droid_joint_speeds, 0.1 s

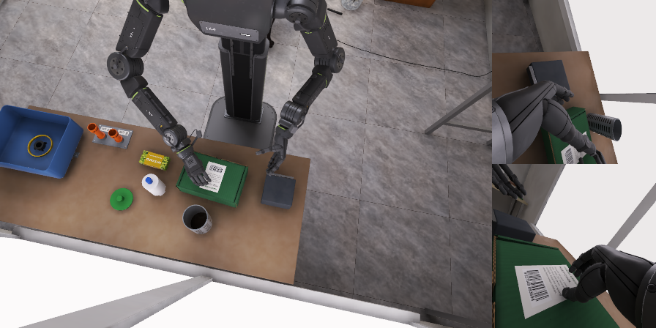R joints 41 32 -79 83 7 -10 58, 535 -13 864, 22 41 -89, 74 53 42, 28, tips 10 19 105, 17 58 105, 3 59 105, -10 59 102, -23 61 92. L joints -15 31 -9 124 18 -45 138, 470 196 971, 70 -70 -14, -40 -55 73, 81, tips 12 10 103, 18 -89 104, 3 -90 105, -11 -90 102, -24 -87 86. Torso joints 836. Base. Camera 815 193 1935, -32 -6 -94, -20 98 1

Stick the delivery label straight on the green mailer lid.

[0.00, -0.21, 0.02, -0.10, -0.03, -0.10, -0.02, 0.67, 0.000, 0.000, 0.000, 0.000, 0.000, 0.000, 0.000, 0.000, 0.000, 0.000, 0.000, 0.000, 0.000, 0.000, 0.000, 0.01, 0.02, 0.00, -0.01, 0.01, 0.01, -0.02, 0.00, 0.000, 0.000, 0.000, 0.000, 0.000, 0.000, 0.000, 0.000, 0.000, 0.000, 0.000, 0.000, 0.000, 0.000, 0.000, 0.000, 0.000, 0.000, 0.00]
